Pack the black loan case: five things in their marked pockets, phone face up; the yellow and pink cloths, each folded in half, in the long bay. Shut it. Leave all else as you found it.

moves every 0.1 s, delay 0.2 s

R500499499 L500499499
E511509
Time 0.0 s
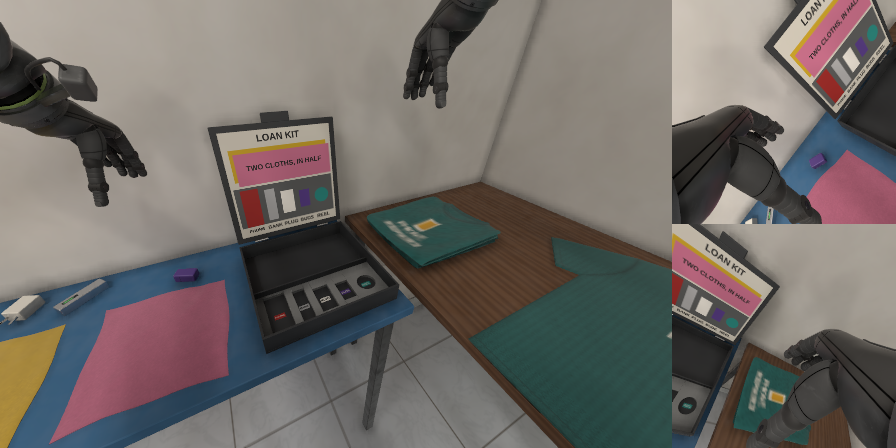C533 R532514350500600500483500599081t513490603i518589604m503590605r489590602l476588586e580502275 L422540329500600500517500402080t513510603i518411604m503410605r489410602l476412586e391511239 E490533

E536529
E566554
E587572
E588573
E567555
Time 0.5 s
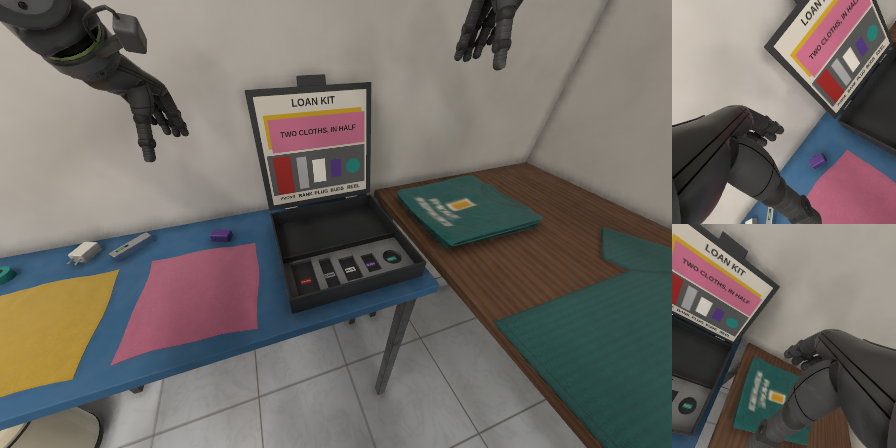C543 R558509341500600500505500600081t513490603i518589604m503590605r489590602l476588586e590497257 L447535344500600500495500400080t513510603i518411604m503410605r489410602l476412586e397506263 E503543

R500500498
hold
hold
hold
hold
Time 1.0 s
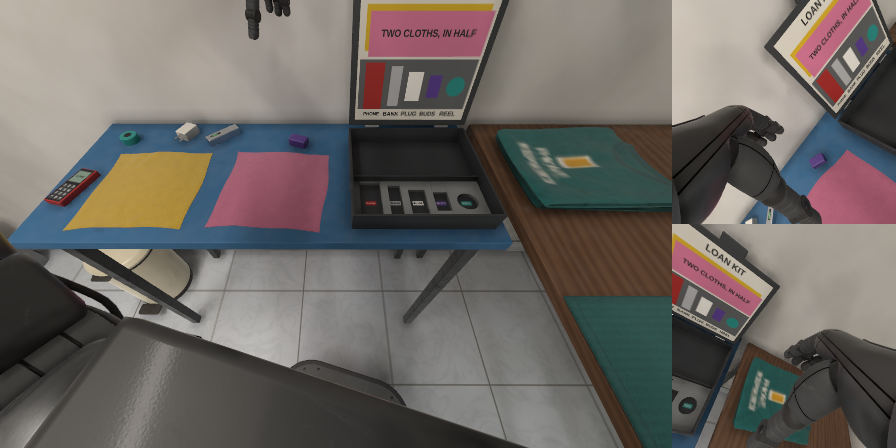C554 R583505326500600500527500596081t513490603i518589604m503590605r489590602l476588586e595493237 L475531355500600500473500404080t513510603i518411604m503410605r489410602l476412586e409501287 E516554

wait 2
R500498499 L500498498
R500495499e500496501 L500496498e501496501
R500491499e500491501 L500491499e501491501
R500486499e500486501 L500486499e501486501
R500481498e500481501 L500481499e501481501
R500476498e500477501 L500475499e501477501
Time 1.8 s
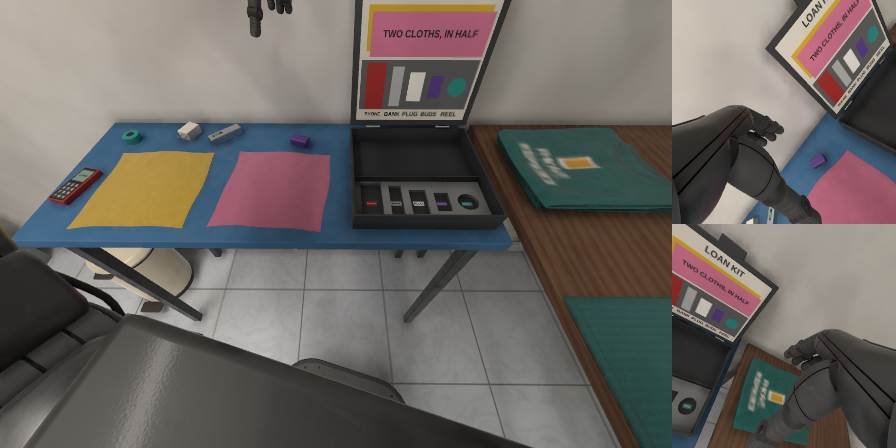C554 R583505326500600500528500596081t513490603i518589604m503590605r489590602l476588586e595493237 L475531355500600500473500404080t513510603i518411604m503410605r489410602l476412586e409502287 E516554

R500471499e499474502 L500470499e501473501
R500466499e497472503 L500466499e502471500
R500467499e497472503 L500467499e502471500
R500469499e498473502 L500470499e502472500
R500472498e499473501 L500472498e501473501
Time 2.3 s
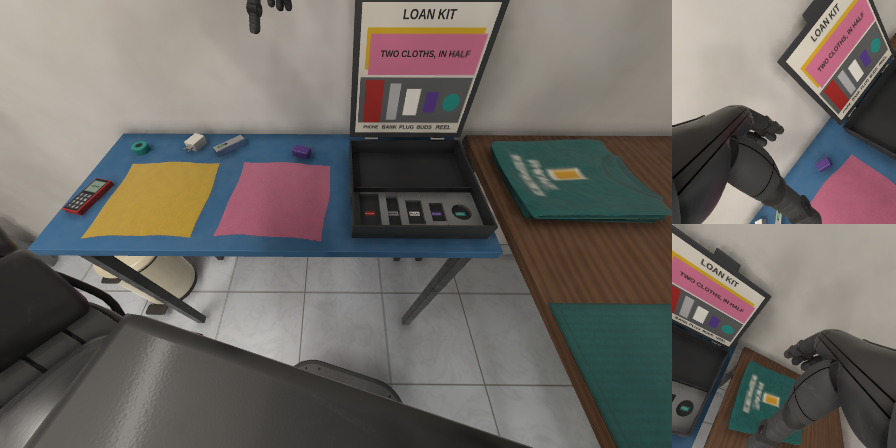C554 R584504326500600500528500596081t513490603i518589604m503590605r489590602l476588586e594493237 L475529355500600500473500404080t513510603i518411604m503410605r489410602l476412586e409502287 E516554

R500473498e500473501 L500473498e501473501
R500472498e500473501 L500472498e501473501
R500473499e500474501 L500473499e500473501
R500472499e500473502 L500472499e501473501
R499473499e500473501 L500473499e500473501
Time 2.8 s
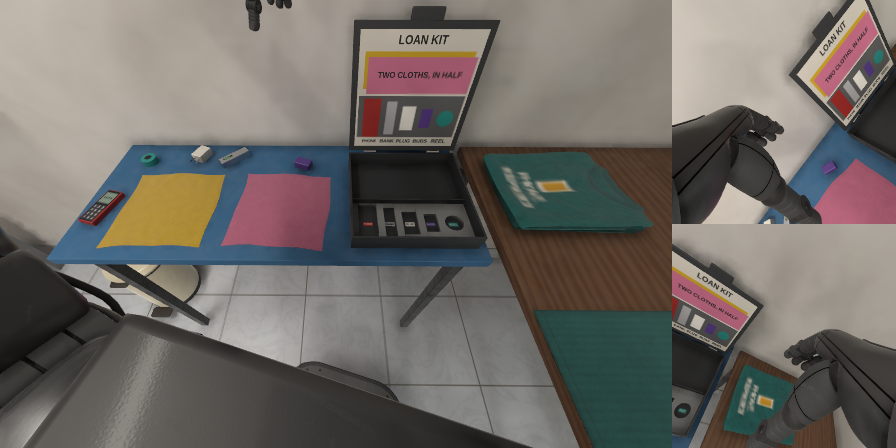C554 R584503326500600500528500596081t513490603i518589604m503590605r489590602l476588586e594493237 L475529355500600500473500404080t513510603i518411604m503410605r489410602l476412586e410502287 E516554

R499472499e500473501 L500472499e501473501
R500473499e500473501 L500473498e500473501
R500472498e500473501 L499471498e501472501
R500472498e500473501 L499472499e501473501
R500471498e499473502 L500471499e501473501
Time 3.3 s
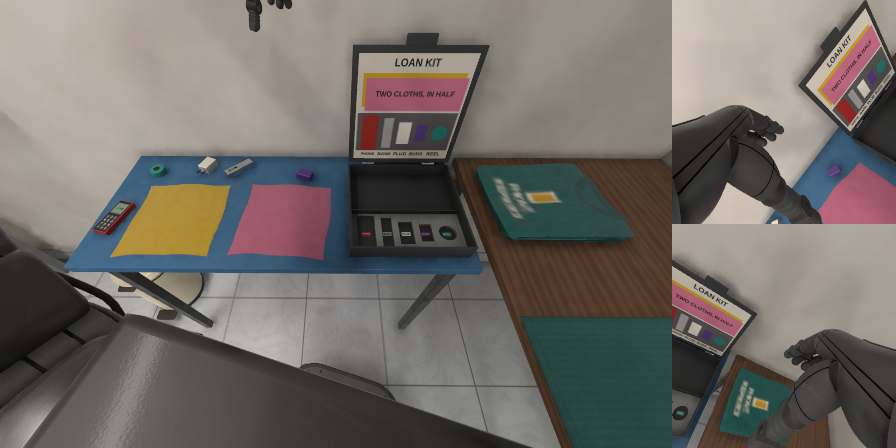C554 R583503326500600500528500596081t513490603i518589604m503590605r489590602l476588586e594493237 L476529355500600500473500404080t513510603i518411604m503410605r489410602l476412586e410502287 E516554

R500472499e500473502 L500473499e501473501
R500472499e500473502 L500472499e501472501
R500472499e500472501 L500472499e501472501
R500471498e500472501 L500471498e501472501
R499472498e500472501 L500471498e501472501
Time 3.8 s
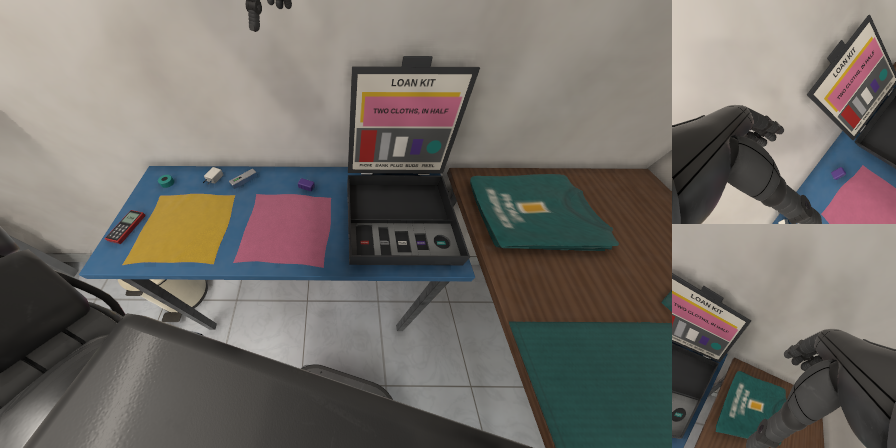C554 R584503326500600500528500596081t513490603i518589604m503590605r489590602l476588586e594493237 L475529355500600500473500404080t513510603i518411604m503410605r489410602l476412586e410502287 E516554

R499472498e500473501 L500472498e501472501
R500472499e499473502 L500472499e501472501
R500473499e500473501 L500473499e501473501
R500472499e500473501 L500472499e501473501
R500472498e500473501 L500472498e501473501
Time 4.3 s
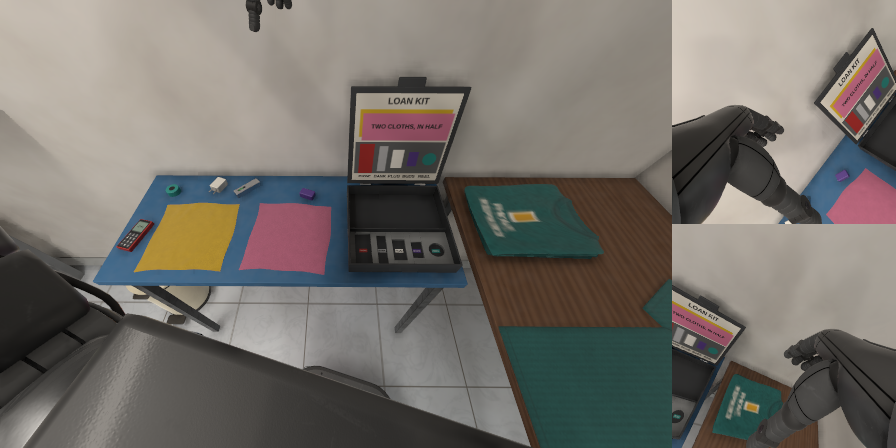C554 R583503326500600500528500596081t513490603i518589604m503590605r489590602l476588586e594493237 L475529355500600500473500404080t513510603i518411604m503410605r489410602l476412586e410502287 E516554

R500472498e500473501 L499472498e501473501
R500473498e500473501 L499472498e501473501
R500475498e501474501 L499475499e500473501
R500479499e502475500 L500478499e500474502
R500483499e502480500 L500483499e500480502
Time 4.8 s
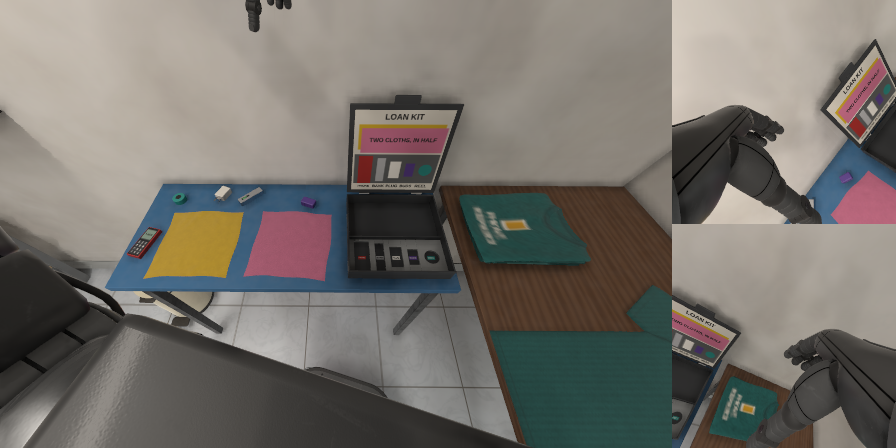C554 R584503326500600500528500596081t513490603i518589604m503590605r489590602l476588586e594493237 L475529355500600500473500404080t513510603i518411604m503410605r489410602l476412586e409502287 E516554

R500489499e501487501 L500489499e500487502
hold
L500497498
hold
hold
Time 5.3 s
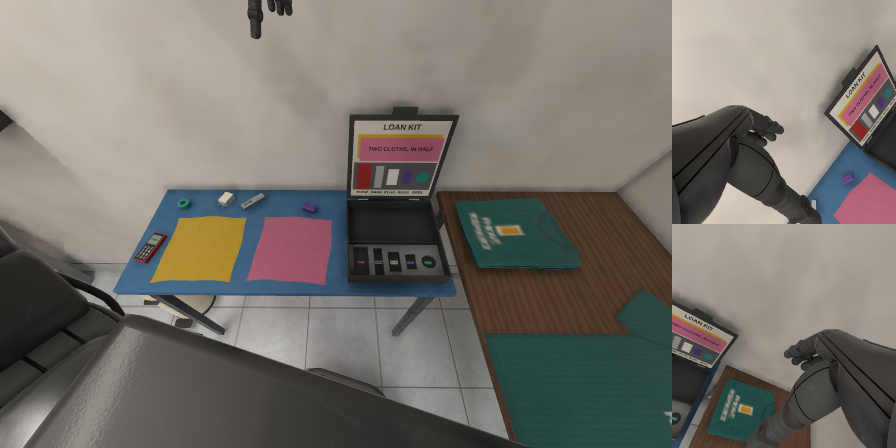C554 R584505326500600500528500596081t513490603i518589604m503590605r489590602l476588586e595493237 L475531355500600500473500404080t513510603i518411604m503410605r489410602l476412586e409501287 E516554

L499499498
L494503500500501501500
L483511502499503503500
L468524505497505505500
L451540506495509508500
L436558504493513510500
L427575498491517511500
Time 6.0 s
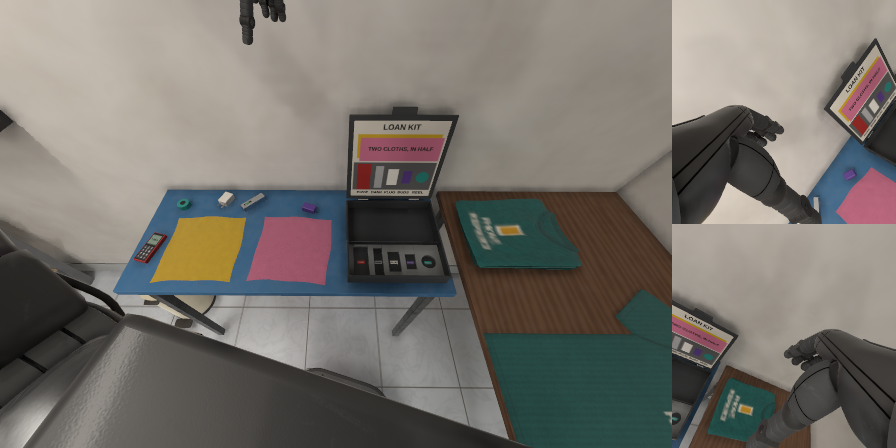C554 R584505326500600500528500596081t513490603i518589604m503590605r489590602l476588586e594493237 L471534355497600499470498405080t513510603i518411604m503410605r489410602l476412586e406504287 E516554

L423591489489522511500
R499499498 L425604477488527510500
L434615464487532508500
L448621450487536504500
L466622438488540500500
